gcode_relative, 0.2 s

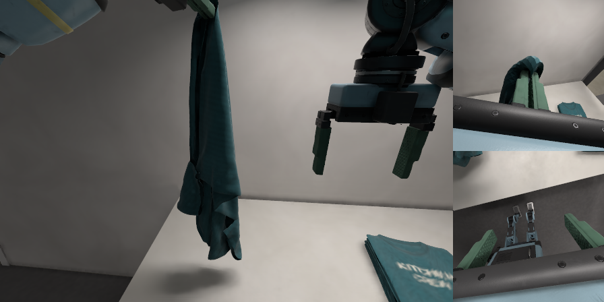R 400 -166 1355, 0 0 -100, 0 -100 0, 110. L 579 98 1616, 89 -37 -27, -38 -92 0, 4. Base. Head 6 20. Camera 110 10 1480, 93 9 -34, 10 -99 0

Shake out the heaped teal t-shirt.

T2 G91 G1 X-0.2 Y-6.7 Z-41.6 A0.0 B0.0 C0.0 S0.0
